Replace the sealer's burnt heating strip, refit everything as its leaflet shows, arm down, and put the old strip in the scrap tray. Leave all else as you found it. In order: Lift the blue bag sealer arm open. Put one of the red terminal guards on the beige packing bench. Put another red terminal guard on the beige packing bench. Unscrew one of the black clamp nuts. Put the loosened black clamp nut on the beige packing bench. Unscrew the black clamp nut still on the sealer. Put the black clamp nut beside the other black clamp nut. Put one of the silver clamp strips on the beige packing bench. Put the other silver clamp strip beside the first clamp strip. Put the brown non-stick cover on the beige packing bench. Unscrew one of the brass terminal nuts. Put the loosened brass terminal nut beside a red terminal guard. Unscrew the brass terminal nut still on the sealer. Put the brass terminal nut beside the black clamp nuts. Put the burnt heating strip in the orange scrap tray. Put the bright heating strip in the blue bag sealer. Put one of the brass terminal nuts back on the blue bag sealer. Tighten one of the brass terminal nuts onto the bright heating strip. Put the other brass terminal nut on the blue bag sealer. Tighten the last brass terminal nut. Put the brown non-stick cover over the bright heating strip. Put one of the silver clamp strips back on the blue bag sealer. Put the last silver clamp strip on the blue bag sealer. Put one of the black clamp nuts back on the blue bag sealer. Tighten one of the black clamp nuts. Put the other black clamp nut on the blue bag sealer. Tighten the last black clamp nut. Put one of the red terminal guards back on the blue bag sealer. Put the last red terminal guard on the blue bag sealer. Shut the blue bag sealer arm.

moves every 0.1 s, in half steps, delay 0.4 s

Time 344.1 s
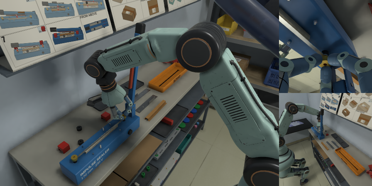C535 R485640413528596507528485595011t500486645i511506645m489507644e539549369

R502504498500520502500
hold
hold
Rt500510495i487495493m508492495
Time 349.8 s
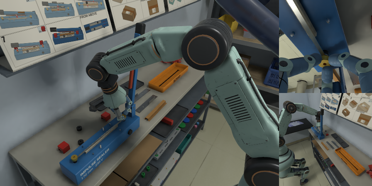C535 R485641413526595515502484599012t500485645i511508645m490509644e540548368

R498504500498556502500
Rm508484493
hold
hold
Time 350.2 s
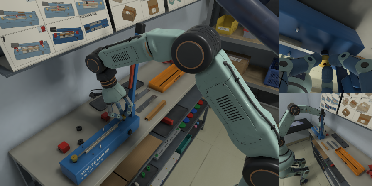C535 R485641414529596495566484573012t500485645i511508645m490509644e537553374

Rt500507497i493494496m505493497
Rt500501500i499500500m501500500
Rt500498500i502501500m498501500
Rt500496500i503501500m496502501
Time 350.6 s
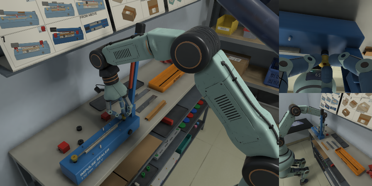C535 R486640414526596487582485555012t500485645i511507645m490508644e537554376

Ri502500499m496501500
Rt500498500
hold
Ri501500500m497499501
R498496500500480500500
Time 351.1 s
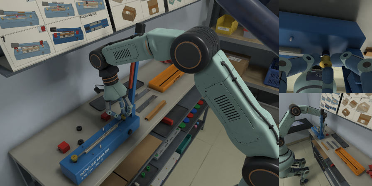C535 R485641414526596487582485555018t500482645i514510645m489511644e537554376

R494488497500442500500
R493486493502414500500
R497492492502406500500t500498501i502501501m498500501
R501498492500406500500t500497501i503501501m497501502
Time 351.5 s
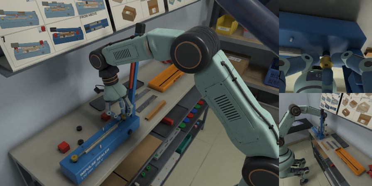C535 R485641414526596487581486557021t500481645i515510645m486511644e537554376

R503500492500406500500i503501501m496501502
R503500492500406500500
R505500492500406500500i502501501
R507500495500406500500t500499500
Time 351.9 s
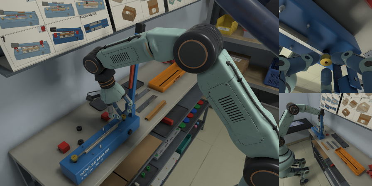C535 R484639413528596506532485593022t500480646i516510645m484510645e538551371

R508498497500406500500m499500500
R508498497500406500500
R508500497500406500500
R508500499500406500500
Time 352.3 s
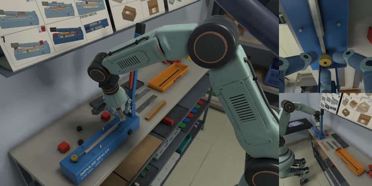C535 R485639412518596523463485592028t500478646i519511646m481511646e544544365

R510500503498404500500
R508504505498404500500
R503512508500406500500
R501514508500428500500
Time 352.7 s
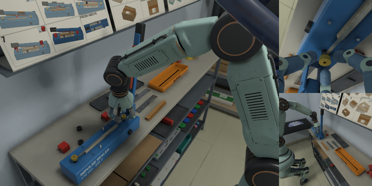C535 R486639411498595530412484545029t500477646i519511647m481511646e554538361

R499506506500464500500
hold
hold
hold
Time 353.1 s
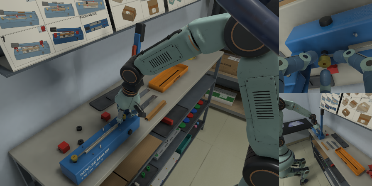C535 R487640413480595522404485478029t500477646i519511647m480511646e561535359

Rt500504500i496497500m504498500
hold
Ri495497500m504498500
Rt500504501i495497500m504498500
Rt500504501m504498500
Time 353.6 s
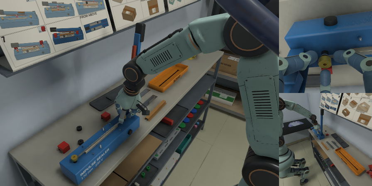C535 R487641413478595520406485470029t500477646i519511647m480511646e561535360

Rt500501500i499499499m501499499
Rt500504497i494497496m507496496
Rt500508495i489494493m512493493
R498502498500520500500t500510494i487493492m514492492
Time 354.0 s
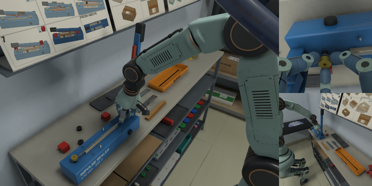C535 R487641413478595520406485470019t500482647i514508647m484509647e561535360

R498500496500558500500i488493493
R496500498500586500500t500510495i487493493m514492492
R494500497500594500500t500510495i485494492m516489490
R494500499502596500500t500511495i483494491m517487489
R496500500502596500500t500512494i482495490m518486488
